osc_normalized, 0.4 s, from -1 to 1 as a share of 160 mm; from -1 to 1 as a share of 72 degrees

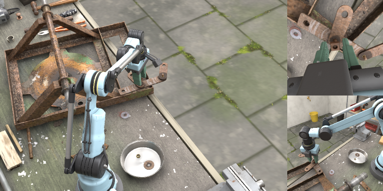R 338 311 96, 0 0 -100, 82 57 0, 32. Camera -148 -683 1299, 29 58 -76, 86 -50 -6

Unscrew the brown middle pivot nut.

[0.000, 0.000, -0.002, 0.000, -0.001, -0.684, 0.32]
